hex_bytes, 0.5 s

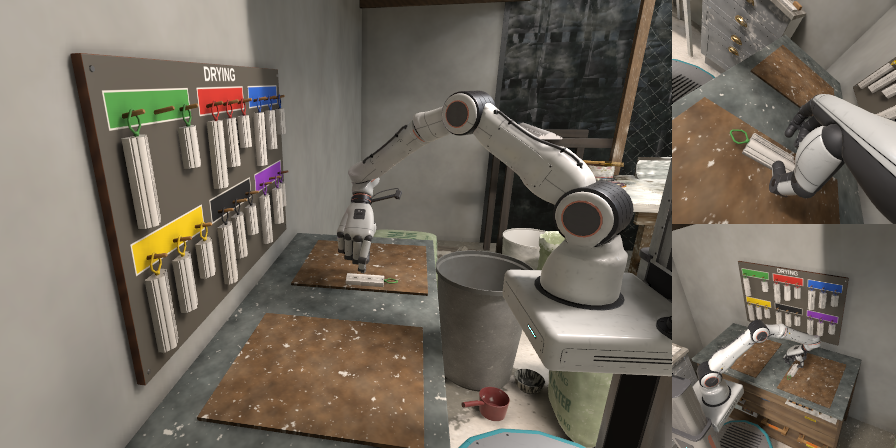R 81 540 1170, 0 100 -1, -19 -1 -98, 33, tips 22 29 161, 22 104 162, 9 62 105, -14 57 94, -30 55 84. Base. Camera 1382, 0 32 95, 100 1 0

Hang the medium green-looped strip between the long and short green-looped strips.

8557D4A257E77FF7E2C1F800800800800800800800800800800800800800800800800800800
